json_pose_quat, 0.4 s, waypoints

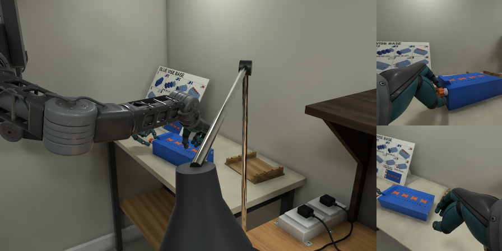R 609 -184 144, -14 35 -93, 93 36 0, 20, tips 15 29 124, 24 64 125, 6 64 125, -10 40 66. L 533 109 54, 61 -43 -67, -79 -35 -50, 14, tips 15 -26 124, 15 -68 125, 7 -44 74, -10 -40 66. Base. Camera 271 -1178 595, 29 89 -34, 95 -31 0
{"right": {"position": [0.609, -0.184, 0.144], "rotation": [0.159, -0.554, -0.810, -0.108], "gripper": 0.020, "thumb": [0.015, 0.029, 0.124], "index": [0.024, 0.064, 0.125], "middle": [0.006, 0.064, 0.125], "ring": [-0.010, 0.040, 0.066]}, "left": {"position": [0.533, 0.109, 0.054], "rotation": [0.024, -0.713, 0.570, -0.407], "gripper": 0.014, "thumb": [0.015, -0.026, 0.124], "index": [0.015, -0.068, 0.125], "middle": [0.007, -0.044, 0.074], "ring": [-0.010, -0.040, 0.066]}, "base": [0.000, 0.000, 0.000]}

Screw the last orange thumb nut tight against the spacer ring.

{"right": {"gripper": 0.021, "index": [0.024, 0.065, 0.125], "middle": [0.006, 0.065, 0.125], "ring": [-0.010, 0.040, 0.065]}, "left": {"position": [0.535, 0.109, 0.053], "rotation": [-0.155, -0.783, 0.520, -0.304], "thumb": [0.015, -0.027, 0.124], "index": [0.015, -0.067, 0.125]}}
